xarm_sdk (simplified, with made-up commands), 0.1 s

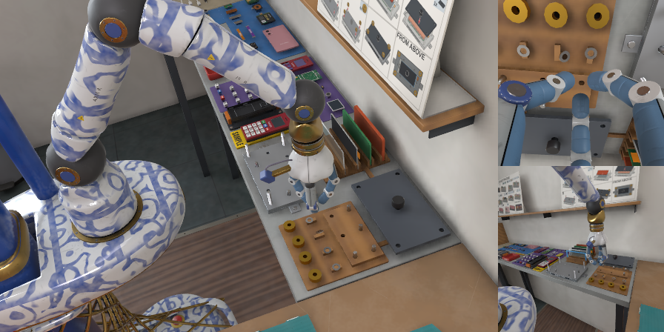R 464 -202 931, -1 -1 -100, 52 85 -1, 16, tips 0 -16 147, 14 8 147, -14 8 147. Base. Camera 189 -841 1695, 18 72 -68, 91 -38 -17
arm.set_servo_cartesian([464.1, -201.7, 930.9, -179.5, -0.1, 148.4])
arm.set_gripper_position(93)
arm.move_thumb(0.0, -15.8, 147.0)
arm.move_index(13.8, 8.0, 146.6)
arm.move_middle(-13.7, 7.5, 146.7)
base.move(0.0, 0.0, 0.0)

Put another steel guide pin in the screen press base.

arm.set_servo_cartesian([474.6, -254.7, 931.0, -179.2, 0.2, 145.9])
arm.move_thumb(0.0, -15.4, 146.5)
arm.move_index(13.6, 7.6, 146.7)
arm.move_middle(-13.7, 7.4, 146.8)
